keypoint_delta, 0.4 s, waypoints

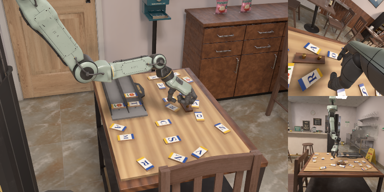R 193 859 1334, 2 100 7, 97 0 -26, 31, tips 21 21 131, 21 91 133, 8 53 90, -14 49 80. Base. Camera 944, 1 52 85, 100 -1 0

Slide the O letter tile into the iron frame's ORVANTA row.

R597491482491501487504500519t500500500i499500500m500500500r500500500 B500500500
